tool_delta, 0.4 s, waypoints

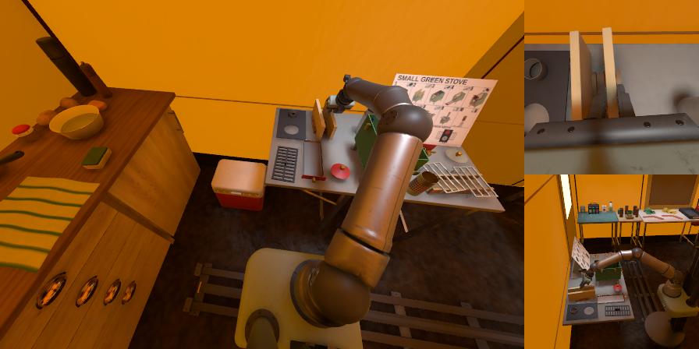R 358 562 785, 2 83 55, 100 0 -4, 16. Base. Camera 668, 0 82 57, 100 0 0

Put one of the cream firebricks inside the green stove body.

R518509420500500500484 B500500500
